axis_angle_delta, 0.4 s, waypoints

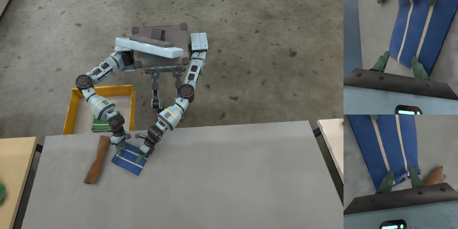R 680 -291 833, 61 -4 -79, 73 -36 58, 41. L 744 -168 842, 54 -54 -64, -59 30 -75, 60. Base. Camera 1032 73 2000, -45 -3 -89, 4 100 -5

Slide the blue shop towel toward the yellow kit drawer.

right position: -0.2 0.8 -0.2; rotation: -0.02 0.00 1.00 1.5; gripper: 4.1
left position: -0.3 0.8 -0.1; rotation: -0.01 -0.01 1.00 1.5; gripper: 6.0
base: 0.0 0.0 0.0
